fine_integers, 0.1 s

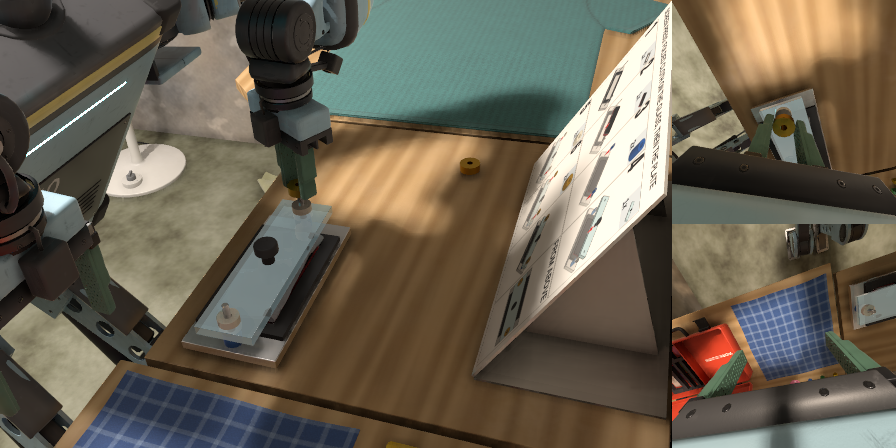R 359 -261 192, 0 0 -100, 0 100 0, 110. L 361 152 88, 0 0 -100, 89 -46 0, 29. Camera 799 -549 635, -39 70 -60, 90 42 -9
35885,-26109,19225,-12,-31415,4,11000,36078,15219,8813,26799,16308,22,2928

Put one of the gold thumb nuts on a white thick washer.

35881,-26113,19228,-10,-31416,4,11000,35988,15179,8613,26800,16307,16,2469
